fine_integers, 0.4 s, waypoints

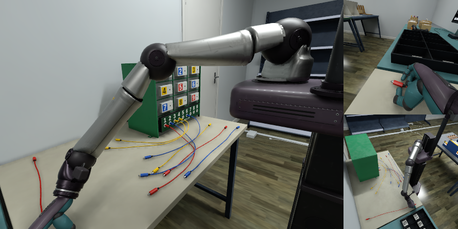R 357 562 -3, -51 9 -86, 13 99 3, 11, tips 19 29 106, 17 66 108, 6 44 74, -10 40 66, -21 39 59. Base. Camera -9 576 418, 61 -73 -31, -77 -63 -3
35699,56179,-342,-1560,-25978,-882,1116,1873,2869,10602,1731,6613,10787,638,4356,7406,-976,3982,6611,-2139,3853,5941,0,0,0

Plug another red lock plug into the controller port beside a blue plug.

35631,56171,-611,-1564,-25979,-883,469,1768,3270,10604,1825,5903,10786,637,4364,7376,-984,4019,6638,-2086,3860,5890,-6,-1,6
